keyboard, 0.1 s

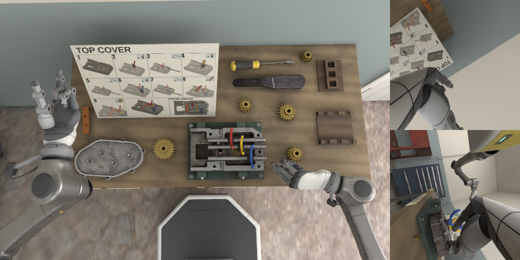R 262 970 68, -56 55 62, -81 -51 -27, 11, tips 15 31 135, 16 70 136, 7 47 80, -11 43 71. L -327 621 226, -7 -54 84, -4 -84 -54, 73, tips 9 10 133, 17 -112 134, 7 -47 80, -10 -43 71. Base. Camera 1051, -1 98 18, 100 1 0

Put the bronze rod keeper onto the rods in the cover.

R> f3 s2 i3 q5 l4 x1 L> a2 f10 k1 q2 l7
